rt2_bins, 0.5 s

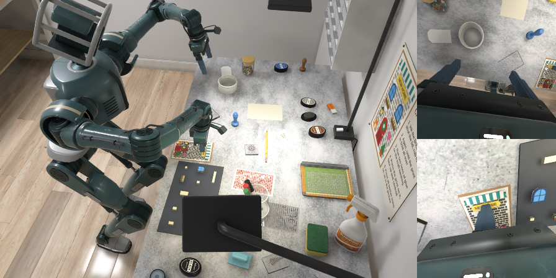R 455 -29 18, 0 -1 -100, 5 -100 1, 0. L 414 312 183, 27 0 -96, 0 -100 0, 110. Base. Camera 663 -948 1086, -13 67 -73, 98 18 -2

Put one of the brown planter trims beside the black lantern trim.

0 120 101 169 128 128 135 165 128 128 128 128 128 128 0 128 128 128
